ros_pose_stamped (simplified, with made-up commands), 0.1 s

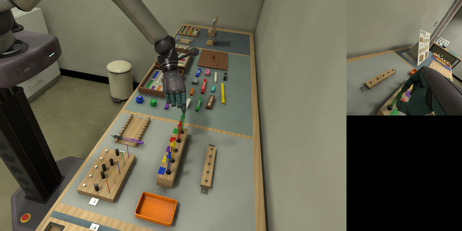R 653 86 153, 27 -14 -95, 35 -91 23, 10, tips 15 31 124, 15 66 125, 7 44 74, -10 40 66, -22 39 59. Base. Camera 752 -544 649, -16 75 -64, 97 25 5
pose: {position: {x: 0.6531, y: 0.0863, z: 0.1529}, orientation: {x: 0.970, y: 0.192, z: 0.119, w: 0.093}}
gripper: {position: 0.0096}
thumb: {thumb_x: 0.0152, thumb_y: 0.0305, thumb_z: 0.1245}
index: {index_x: 0.0152, index_y: 0.0664, index_z: 0.1249}
middle: {middle_x: 0.0065, middle_y: 0.0439, middle_z: 0.0740}
ring: {ring_x: -0.0095, ring_y: 0.0398, ring_z: 0.0663}
little: {little_x: -0.0216, little_y: 0.0394, little_z: 0.0591}
base: {forward: 0.0000, left: 0.0000, turn_left: 0.000}

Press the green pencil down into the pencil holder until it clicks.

pose: {position: {x: 0.6497, y: 0.0874, z: 0.1405}, orientation: {x: 0.972, y: 0.193, z: 0.111, w: 0.079}}
gripper: {position: 0.0069}
thumb: {thumb_x: 0.0150, thumb_y: 0.0307, thumb_z: 0.1245}
index: {index_x: 0.0151, index_y: 0.0609, index_z: 0.1250}
middle: {middle_x: 0.0065, middle_y: 0.0439, middle_z: 0.0734}
ring: {ring_x: -0.0095, ring_y: 0.0398, ring_z: 0.0664}
little: {little_x: -0.0215, little_y: 0.0394, little_z: 0.0592}
base: {forward: 0.0000, left: -0.0001, turn_left: 0.000}
